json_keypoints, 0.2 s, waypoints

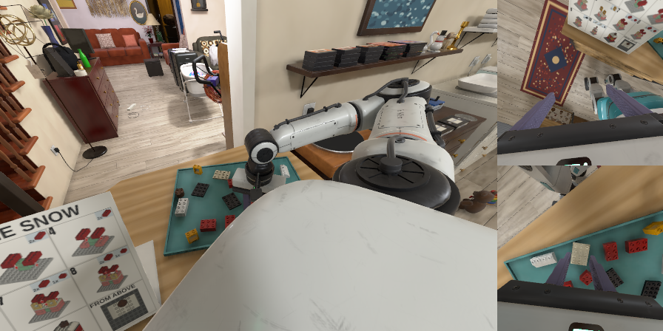R 251 -369 54, 0 0 -100, 97 25 0, 46. L 269 258 382, 0 0 -100, 0 -100 0, 128. Base. Head -60 40. Camera 112 -74 533, 38 -66 -65, -87 -50 0
{"right": {"points": [251.1, -368.7, 174.1, 218.9, -377.0, 54.1, 283.1, -360.6, 54.1]}, "left": {"points": [268.7, 258.4, 502.3, 268.7, 184.4, 382.3, 268.7, 332.4, 382.3]}, "base": [0.0, 0.0, 0.000], "head": [-1.051, 0.701]}

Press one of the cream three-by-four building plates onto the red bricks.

{"right": {"points": [250.8, -368.8, 173.9, 218.6, -377.3, 53.9, 282.8, -360.9, 53.9]}, "left": {"points": [268.5, 258.7, 502.0, 268.5, 184.7, 382.0, 268.5, 332.7, 382.0]}, "base": [-0.2, 0.0, 0.000], "head": [-1.049, 0.701]}
